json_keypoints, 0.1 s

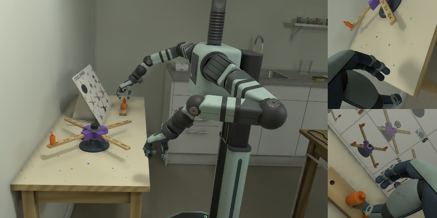R 449 -505 96, 1 1 -100, 100 1 1, 38, tips 13 14 105, 20 64 105, 6 64 105, -8 34 55. L 302 319 117, -1 1 -100, -88 48 2, 34, tips 12 -16 104, 20 -63 106, 5 -63 105, -8 -34 56. Base. Camera 397 1282 620, -11 -94 -31, -99 9 7
{"right": {"points": [447.5, -506.4, 216.2, 419.9, -505.6, 95.9, 477.6, -505.3, 96.5], "thumb": [12.7, 14.1, 104.6], "index": [19.6, 64.3, 105.4], "middle": [5.6, 64.5, 105.3], "ring": [-8.3, 33.9, 55.4]}, "left": {"points": [303.2, 317.8, 236.8, 277.8, 331.8, 117.2, 325.7, 305.9, 116.4], "thumb": [12.3, -15.8, 104.2], "index": [20.2, -62.9, 105.8], "middle": [4.8, -62.8, 105.5], "ring": [-8.0, -33.8, 55.6]}, "base": [0.0, 0.0, 0.000]}

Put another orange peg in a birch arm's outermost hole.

{"right": {"points": [447.4, -504.7, 197.5, 419.8, -504.0, 77.2, 477.3, -503.5, 77.7], "thumb": [12.8, 14.1, 104.6], "index": [19.6, 64.4, 105.4], "middle": [5.5, 64.6, 104.5], "ring": [-8.3, 33.9, 55.5]}, "left": {"points": [303.3, 318.0, 236.7, 277.5, 332.1, 117.2, 326.1, 305.8, 116.3], "thumb": [12.4, -15.6, 104.2], "ring": [-8.1, -33.8, 54.9]}}
